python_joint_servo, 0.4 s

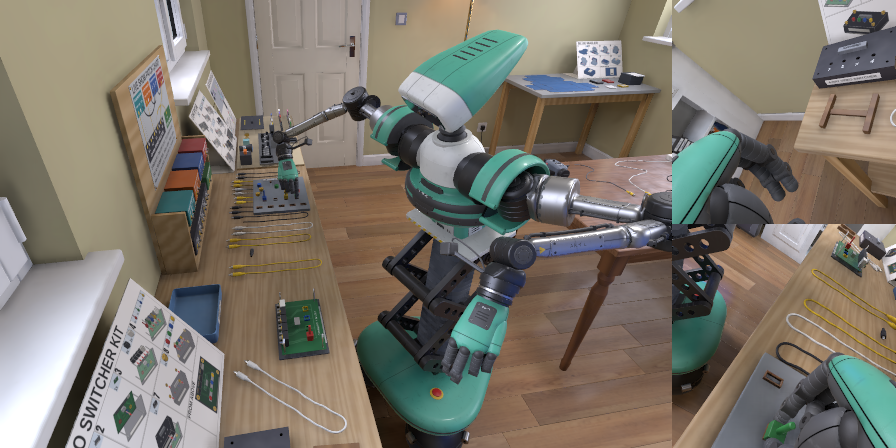R joints 73 105 -93 77 140 -80 -110, 261 -577 33, -12 4 -99, 35 94 -1, 4, tips 15 32 124, 16 59 126, 7 44 72, -10 40 64, -22 39 58. L joints 68 112 -54 131 73 -61 54, 421 430 202, 1 0 -100, -92 -39 -1, 22, tips 15 -28 124, 24 -65 125, 7 -65 125, -10 -40 66, -21 -39 59. Torso joints 188. Base. Camera 855 728 805, -43 -72 -54, -86 51 1
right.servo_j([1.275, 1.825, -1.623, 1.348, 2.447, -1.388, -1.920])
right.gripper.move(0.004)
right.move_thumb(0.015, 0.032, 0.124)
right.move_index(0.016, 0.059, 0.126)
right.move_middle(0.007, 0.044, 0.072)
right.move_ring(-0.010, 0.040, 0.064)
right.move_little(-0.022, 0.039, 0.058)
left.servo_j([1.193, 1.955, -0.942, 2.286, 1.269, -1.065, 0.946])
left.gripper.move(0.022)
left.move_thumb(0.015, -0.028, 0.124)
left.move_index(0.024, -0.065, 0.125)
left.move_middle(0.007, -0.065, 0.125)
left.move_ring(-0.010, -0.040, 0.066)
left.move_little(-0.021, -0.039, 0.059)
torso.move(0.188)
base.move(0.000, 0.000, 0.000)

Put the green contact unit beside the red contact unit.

right.servo_j([1.284, 1.861, -1.564, 1.379, 2.421, -1.434, -1.872])
right.gripper.move(0.000)
right.move_thumb(0.016, 0.046, 0.120)
right.move_index(0.018, 0.043, 0.120)
right.move_middle(0.007, 0.044, 0.068)
right.move_ring(-0.010, 0.040, 0.061)
right.move_little(-0.021, 0.040, 0.055)
